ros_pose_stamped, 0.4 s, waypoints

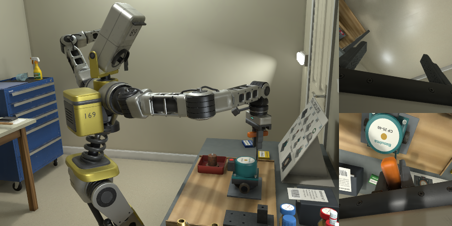R 435 -469 175, -1 0 -100, 33 94 0, 17. L 311 448 404, 0 0 -100, 0 100 0, 110. Base. Camera -445 -1285 615, 51 82 -25, 85 -53 -4
right_pose: {position: {x: 0.4351, y: -0.4693, z: 0.1750}, orientation: {x: -0.167, y: -0.986, z: -0.001, w: 0.003}}
right_gripper: {position: 0.0172}
left_pose: {position: {x: 0.3110, y: 0.4480, z: 0.4037}, orientation: {x: 0.002, y: -1.000, z: 0.000, w: 0.000}}
left_gripper: {position: 0.1100}
base: {forward: 0.0000, left: 0.0000, turn_left: 0.000}

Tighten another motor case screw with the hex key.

right_pose: {position: {x: 0.4342, y: -0.4694, z: 0.1699}, orientation: {x: -0.167, y: -0.986, z: -0.001, w: 0.002}}
right_gripper: {position: 0.0004}
left_pose: {position: {x: 0.3100, y: 0.4480, z: 0.4037}, orientation: {x: 0.002, y: -1.000, z: 0.000, w: 0.000}}
base: {forward: 0.0000, left: 0.0000, turn_left: 0.001}
